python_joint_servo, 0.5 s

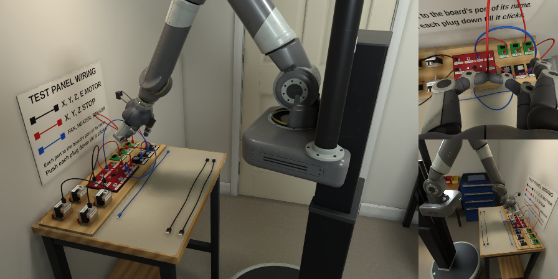R joints -9 30 5 125 -143 13 -126, 634 102 158, 56 3 -83, 5 -100 0, 0, tips 0 -13 158, 30 95 176, 0 10 160, -30 95 176. Torso joints 844. Base. Camera -155 898 694, 43 -78 -45, -88 -48 -1
arm.servo_j([-0.149, 0.520, 0.079, 2.182, -2.498, 0.224, -2.195])
arm.gripper.move(0.000)
arm.move_thumb(0.000, -0.013, 0.158)
arm.move_index(0.030, 0.095, 0.176)
arm.move_middle(0.000, 0.010, 0.160)
arm.move_ring(-0.030, 0.095, 0.176)
torso.move(0.844)
base.move(0.000, 0.000, 0.000)

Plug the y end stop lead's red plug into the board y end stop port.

arm.servo_j([0.244, 0.762, 0.477, 2.147, -2.858, 0.636, -2.468])
arm.move_thumb(0.000, -0.001, 0.150)
arm.move_index(0.030, 0.096, 0.176)
arm.move_middle(0.000, -0.009, 0.149)
